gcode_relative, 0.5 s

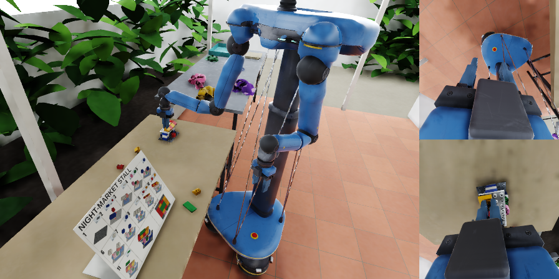R 357 -505 110, 1 0 -100, 60 -80 0, 9. L 261 229 145, 0 0 -100, 0 -100 0, 50. Base. Camera 929 722 898, -50 -67 -55, -82 58 5

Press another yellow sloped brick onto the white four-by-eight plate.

T1 G91 G1 X-1.4 Y-0.5 Z-14.9 A-1.0 B-0.3 C0.0 S0.0
